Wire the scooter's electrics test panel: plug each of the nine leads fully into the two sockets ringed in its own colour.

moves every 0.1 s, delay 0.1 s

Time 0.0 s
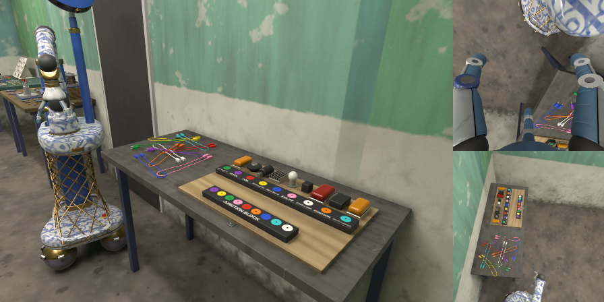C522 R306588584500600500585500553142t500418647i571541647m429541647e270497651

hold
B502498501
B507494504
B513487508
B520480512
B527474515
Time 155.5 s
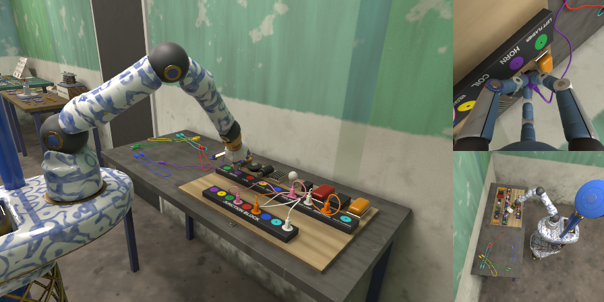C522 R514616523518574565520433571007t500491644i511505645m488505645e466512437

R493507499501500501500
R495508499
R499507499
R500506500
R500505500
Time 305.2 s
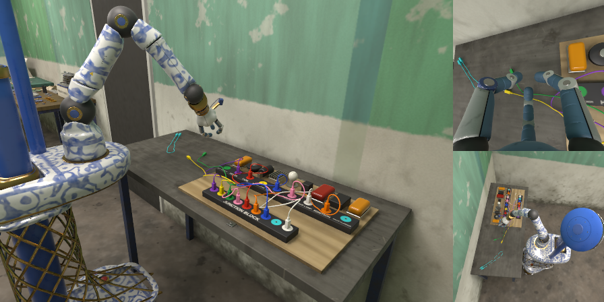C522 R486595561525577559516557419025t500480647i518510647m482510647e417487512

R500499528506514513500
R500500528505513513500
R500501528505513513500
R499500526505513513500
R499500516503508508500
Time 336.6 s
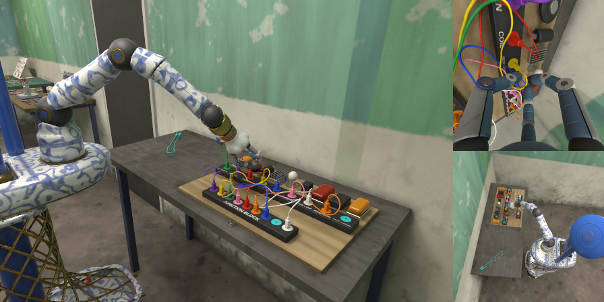C522 R523600505558575532576436514007t500485644i508505642m492505642e419505492

R462483553514513513500
R462492558514513514500e480479532
R463497560514513514500e482485531
R464500560513513514500e484489528
R465502560513513514500e485491526
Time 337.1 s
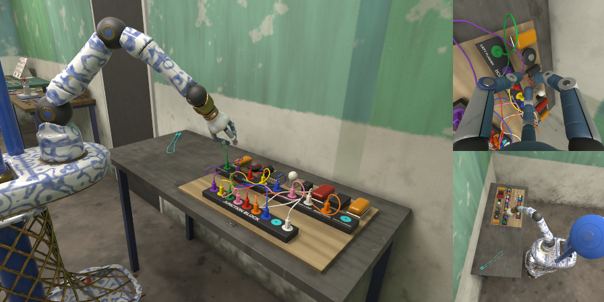C522 R504594530549579537587453483023t500480646i517510646m484509646e410495504

R465502560513513514500
R465502559512513514500
R464502559511513515500
R464501559511513515500
R465501559511514515500
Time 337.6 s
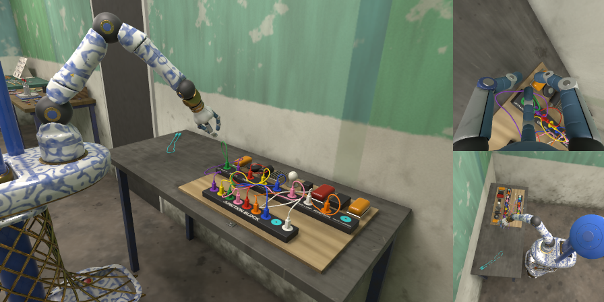C522 R483595565538581544586486452023t500480647i517510646m484510646e400491521

R465502559511514515500
R464502559510513515500
R464502559510513515500
R465501559509514516500
R465501559509514516500
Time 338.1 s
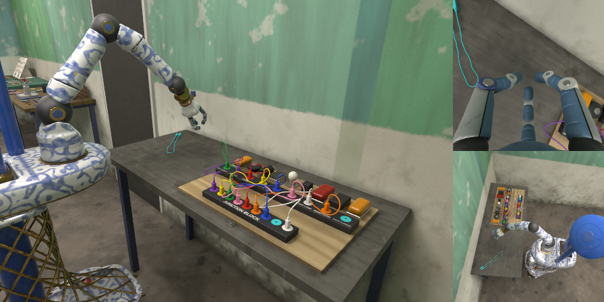C522 R464596596528581551571519432023t500480647i517510646m484510646e393492534

R464501559509514516500
R464502559508514516500
R465503559508513517500
R465505559508513517500
R467510558507514517500
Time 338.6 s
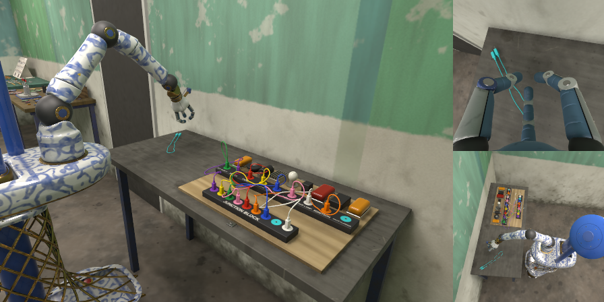C522 R446597625518581556545544422023t500480647i517510646m484510646e387497547

R469516557507514517500e489527533
R473525552506512516500
R480532543506511515500
R489536531505510513500
R496536521504509511500
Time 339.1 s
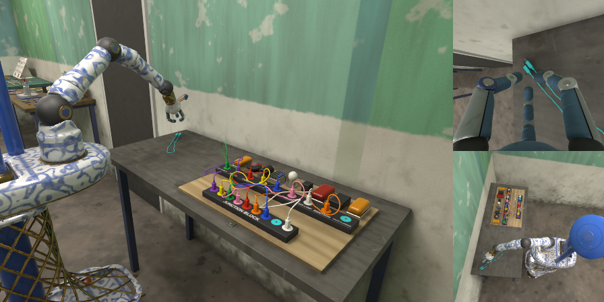C522 R431608653508579561510561421024t500480647i517510646m484510646e383512563

R501532513503506508500
R502525508502504505500
R503514503
R501505501
hold
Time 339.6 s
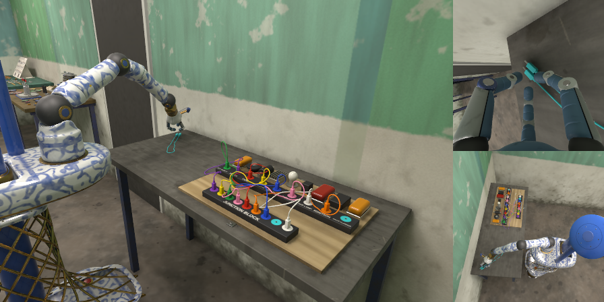C522 R430623660504577564494564423024t500480647i517510646m484510646e388526569

hold
hold
hold
R502507501
R503514503501501500500
R503518504
